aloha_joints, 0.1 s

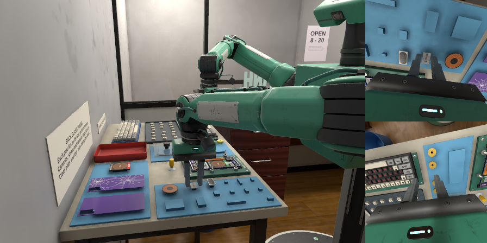R joints 132 51 -123 124 -68 78 -118, 458 -235 117, 0 0 -100, -2 100 0, 36. L joints 102 32 -104 100 99 -81 -23, 584 119 28, 0 0 -100, 100 2 0, 24. Torso joints 464. Base. Camera 692 735 377, -12 -95 -27, -99 13 -1
[1.786, 0.560, -1.817, 1.744, 1.728, -1.409, -0.401, 0.22, 2.310, 0.894, -2.139, 2.162, -1.180, 1.369, -2.064, 0.33, 0.464, 0.000, 0.000, 0.000]

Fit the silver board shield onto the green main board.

[1.782, 0.559, -1.818, 1.744, 1.724, -1.405, -0.400, 0.22, 2.310, 0.894, -2.139, 2.161, -1.180, 1.369, -2.064, 0.33, 0.464, 0.000, 0.000, 0.000]
